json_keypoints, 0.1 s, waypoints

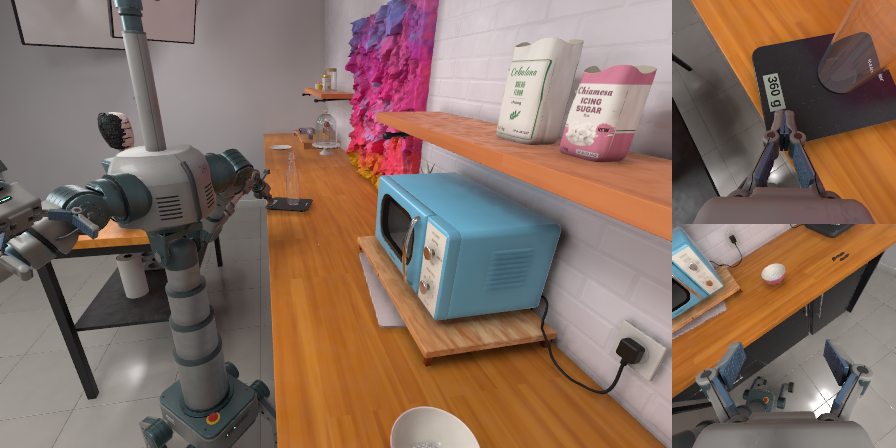R 301 -363 372, 78 26 -56, 20 -96 -18, 96. L -232 663 48, -11 65 -75, 99 17 0, 0. Base. Camera 906 -536 633, -48 78 -40, 85 53 1
{"right": {"points": [207.5, -394.7, 439.7, 290.1, -307.2, 382.3, 312.8, -419.1, 361.7]}, "left": {"points": [-218.2, 585.3, 138.7, -221.9, 664.8, 48.4, -241.6, 661.5, 48.5]}, "base": [0.0, 0.0, 0.000]}

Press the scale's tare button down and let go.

{"right": {"points": [207.5, -394.4, 439.9, 290.0, -306.9, 382.3, 312.7, -418.8, 361.8]}, "left": {"points": [-219.0, 584.5, 136.8, -222.5, 664.4, 46.7, -242.2, 661.2, 46.9]}, "base": [0.0, 0.0, -0.001]}
